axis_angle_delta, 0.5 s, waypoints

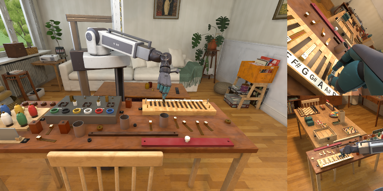R 593 297 66, 4 -21 -98, 95 -31 11, 0, tips 17 40 121, 16 65 123, 7 33 70, -8 29 64, -17 31 56. Base. Camera 1240 -68 426, -84 31 -44, 34 94 2

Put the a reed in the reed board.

position: 0.0 0.2 -2.0; rotation: 0.19 0.78 0.59 2.5; gripper: 0.0; thumb: 0.2 1.2 -0.5; index: 0.2 -1.3 -0.3; middle: 0.0 0.0 0.0; ring: 0.0 0.0 -0.1; little: 0.1 0.0 0.2
base: 0.0 0.0 0.0
